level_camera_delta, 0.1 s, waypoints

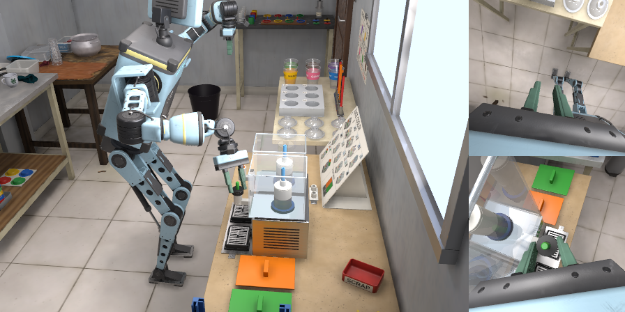R -18 879 1315, 19 86 -47, -92 0 -39, 38. L -44 690 2255, 0 100 0, -13 0 -99, 25. Base. Camera 1109, -2 50 87, 100 3 0

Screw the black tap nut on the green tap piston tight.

R500500500501502500495 L499500501500499500500 B500500500
